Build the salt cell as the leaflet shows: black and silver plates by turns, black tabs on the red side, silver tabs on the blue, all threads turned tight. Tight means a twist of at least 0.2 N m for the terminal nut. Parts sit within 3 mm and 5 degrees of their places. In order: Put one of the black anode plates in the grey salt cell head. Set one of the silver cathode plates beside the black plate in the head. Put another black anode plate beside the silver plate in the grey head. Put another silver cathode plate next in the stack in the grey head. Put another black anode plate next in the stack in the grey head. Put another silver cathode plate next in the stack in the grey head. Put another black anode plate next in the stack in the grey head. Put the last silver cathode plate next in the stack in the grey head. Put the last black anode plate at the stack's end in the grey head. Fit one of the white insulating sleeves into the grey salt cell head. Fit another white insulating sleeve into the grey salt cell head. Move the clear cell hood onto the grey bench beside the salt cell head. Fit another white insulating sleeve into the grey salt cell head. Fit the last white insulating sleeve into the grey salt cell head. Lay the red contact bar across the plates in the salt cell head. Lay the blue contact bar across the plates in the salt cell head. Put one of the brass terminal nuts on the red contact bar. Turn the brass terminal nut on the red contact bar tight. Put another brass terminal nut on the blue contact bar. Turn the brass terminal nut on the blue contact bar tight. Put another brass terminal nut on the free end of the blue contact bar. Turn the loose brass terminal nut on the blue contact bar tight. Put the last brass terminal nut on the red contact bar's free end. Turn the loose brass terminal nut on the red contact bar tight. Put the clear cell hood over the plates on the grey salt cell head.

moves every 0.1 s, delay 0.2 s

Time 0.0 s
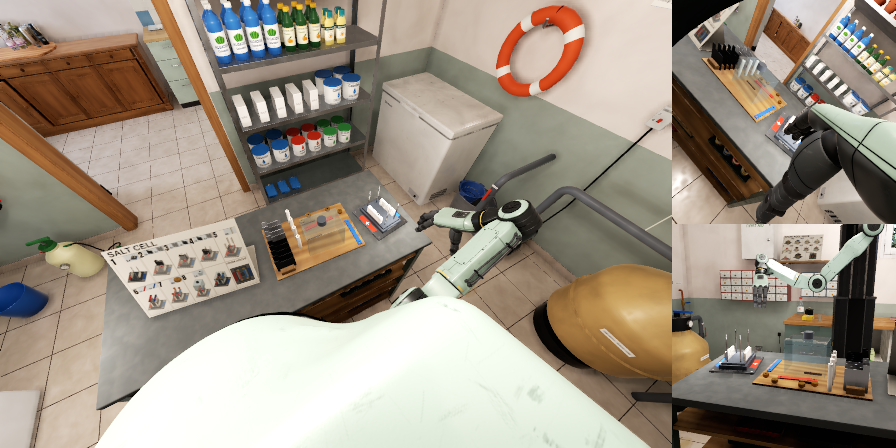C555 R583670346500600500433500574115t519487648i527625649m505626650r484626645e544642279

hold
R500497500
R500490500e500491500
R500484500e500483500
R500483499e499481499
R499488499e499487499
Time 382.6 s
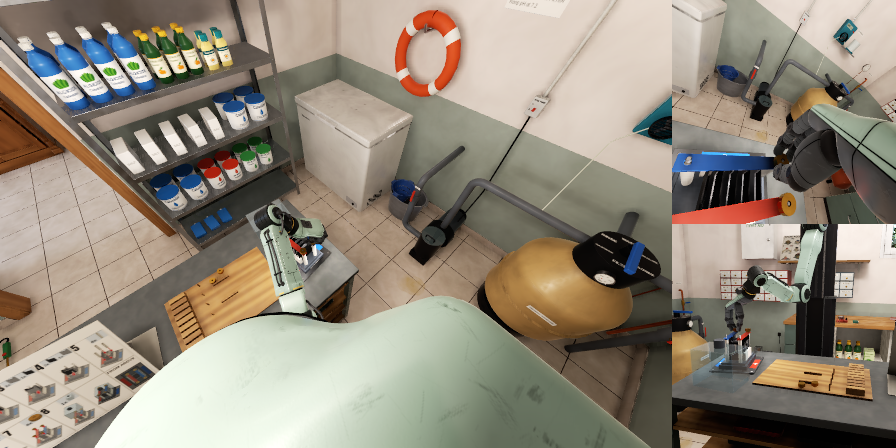C555 R473698363500600501597500524010t524541648i531568649m506573650r487552568e474661274

R499499495499500500500t490518492i498488495m501484493
Rt492514494i499487495m500488494
R495501496t490504499i500494498m500495497r500499503
Rt488486504i501505500m500505500r500497508
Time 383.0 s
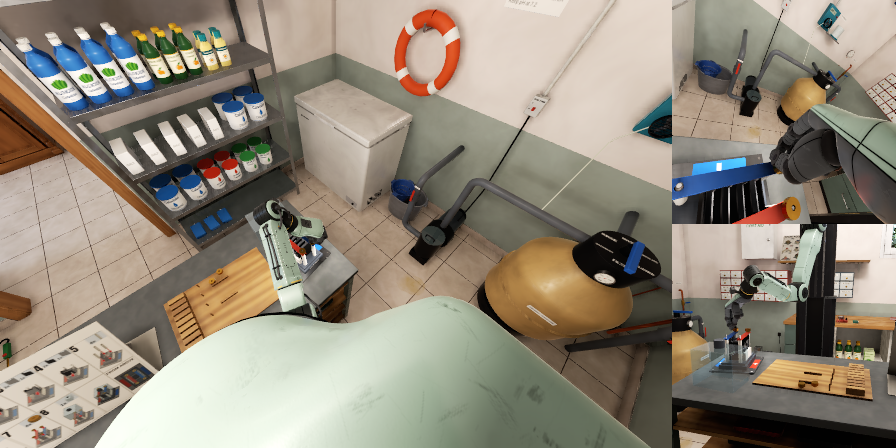C555 R473698364500600501598499520000t535556643i529568649m508568649r487552568e473661275

Rt489474506i501512501m501512501r500498507
Rt488471507i500511501m500512501r500499507
Rt485468506m500509501r500499506
R500503498t485480501m500503500
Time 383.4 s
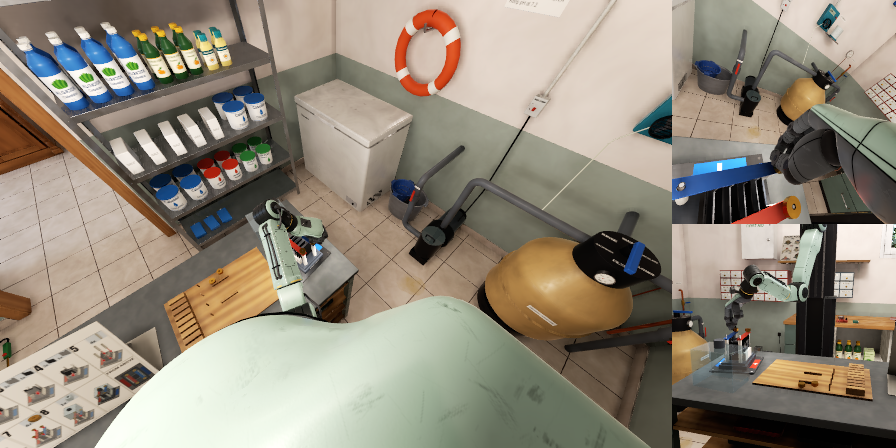C555 R473697364500600501598499520009t531548645i531576650m508576649r487549575e473661275

Rt495497500r500500502
Rt500505500m500499500
Rt503508500
hold
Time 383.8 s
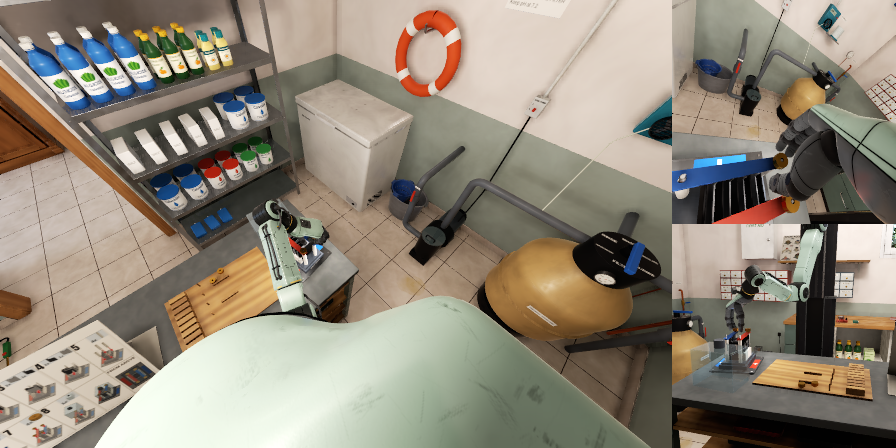C555 R473698363501600500598499520038t516524649i531581650m508582650r487548580e474661275

Rt501502500
hold
Rt501502500i500498500m500498500
R500500500500498500500t501504499i500497499
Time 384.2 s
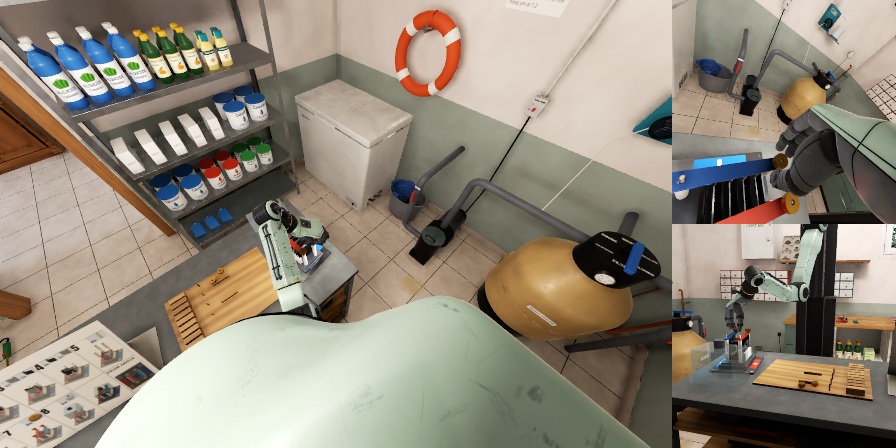C555 R473698363500600500598500520032t519530649i531581650m508581650r487549580e474661275

R500500500500496500500t501508498i500495499m500496499r500500497
R500500499500495500500t500501500i500499500m500499500r500500501
R500500499500492500500i500501500r500500501
R500501500500478500500
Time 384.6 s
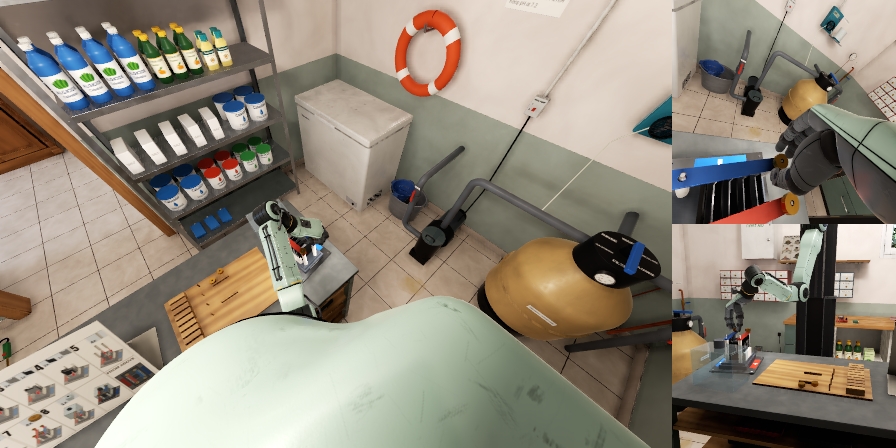C555 R473698363500600500597500524023t520536648i531577649m508578649r487549578e474661273

R500500500500463501500i500501500
R501500499500459500500
R501499499501461500500
R500500500501462501500
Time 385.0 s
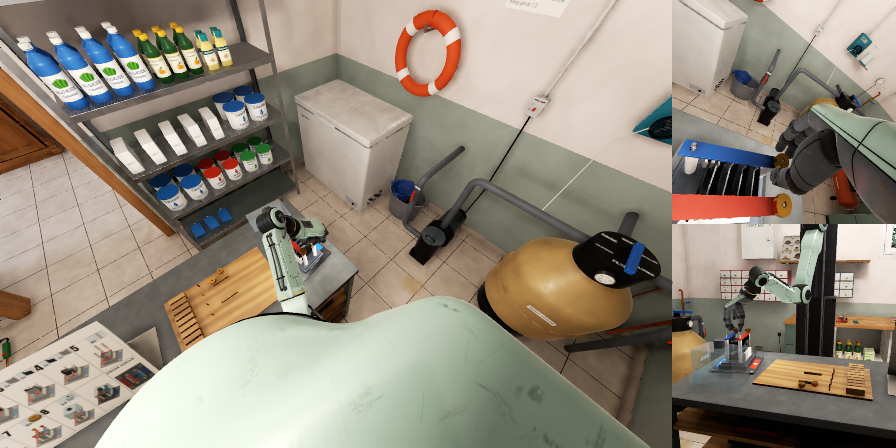C555 R473699363500600499580500561026t519533649i531579650m508579650r487549580e480666262

R500500500501464500500
R500500500501466500500
R500500500500467501500t500503500i500498500m500498500
R500500500500468501500t500505500i500496500m500495500
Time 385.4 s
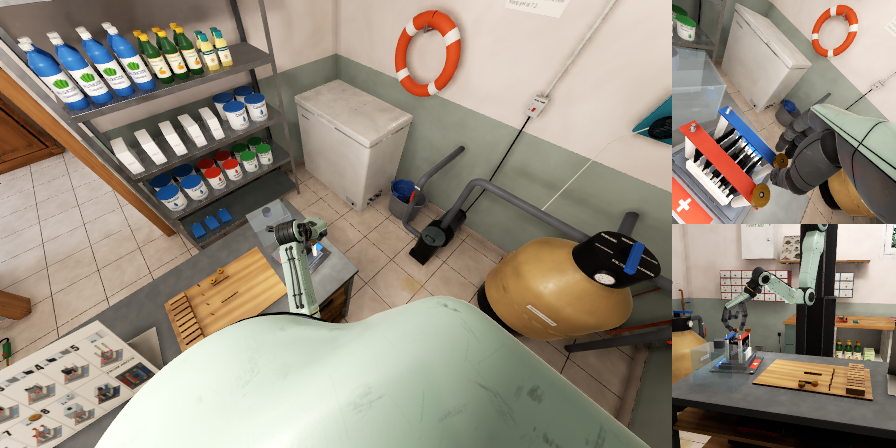C555 R473698363501600499534500594026t519533649i531579650m508579650r487549580e485668253

R501500500501468501500t500505500i500496500
R500500500501472501500t500505500i500496500m500495500
Rt500499500i500496500m500495500
R500500501500499500500i500496500m500500499
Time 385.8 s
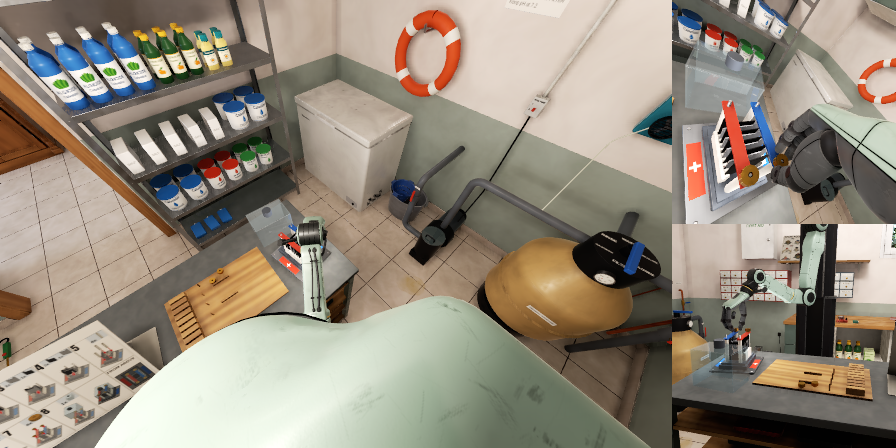C555 R473698363500600500486500599020t520536649i531575650m508575650r487549580e488668253

R500500500500504500500t499500499i500495500m500501499
R500500500500507500500i500495500
R501500500500517500500t501516496i499495498m500492498r500500498
R501500500500528500500t502527492i498491496m499487496r500500496
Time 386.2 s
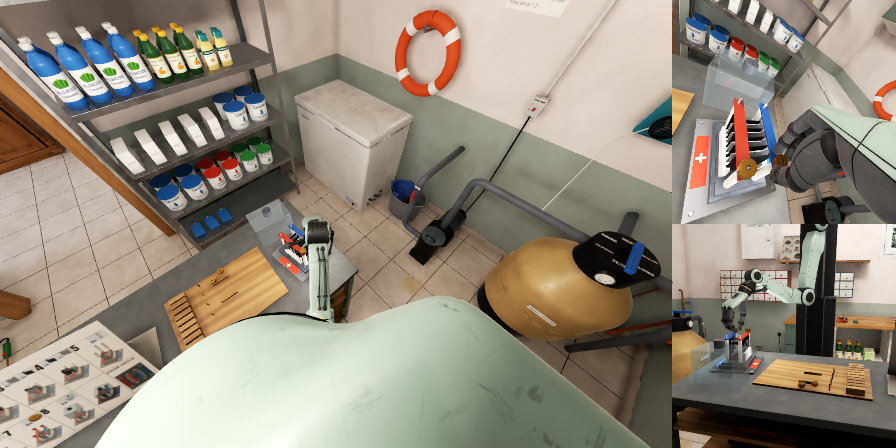C555 R473698363500600500482500598019t520535649i531571650m508574650r487549580e488668253

R500500499500532500500t504536486i497486493m499483493
R500500500500531500500t505533487r500500496
R500499501500520500500i497485494m500484492r500500497
R501499501t510531488r500500497
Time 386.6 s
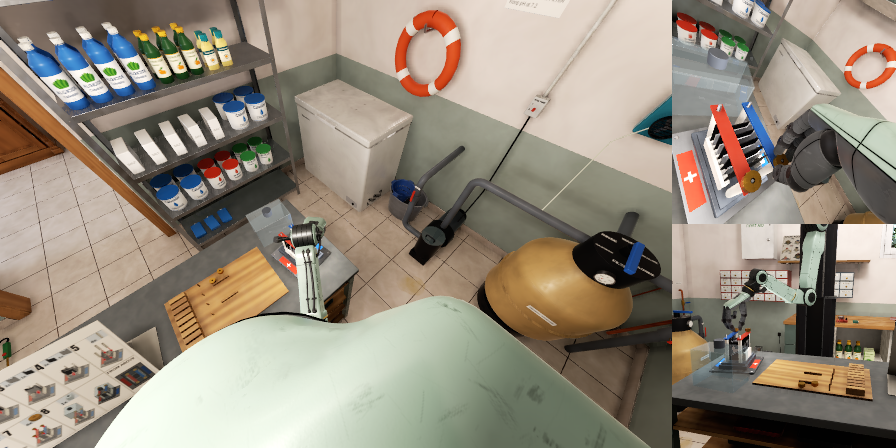C555 R473699363500600500524500597012t516540648i531570649m507572650r487549576e485668253

Rt512531488i497487495m499482492r500500497
hold
R501499501500501500500t512532487r500501497
R501499501500510500500
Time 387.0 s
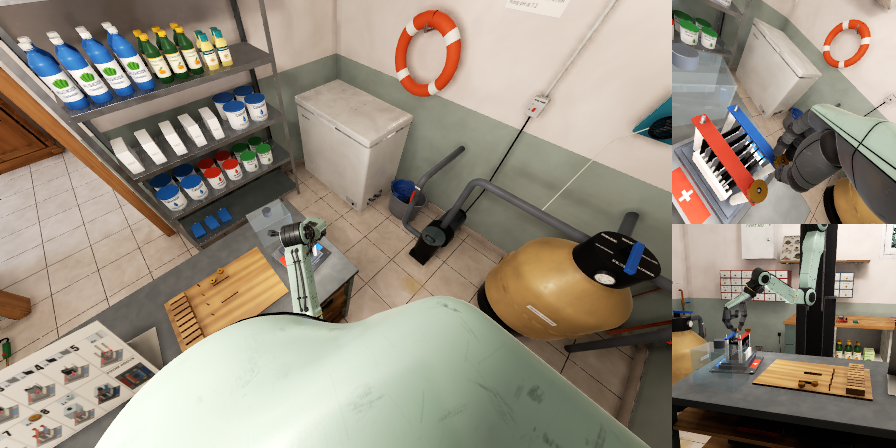C555 R473699363500600500535500594012t514540648i531569649m508572650r487549572e485668253

R501499500500519500500t513532488r500501497
R501499500500515500500t515531487r500501498
hold
R502499500t518531488i497489495m499482491r500502499
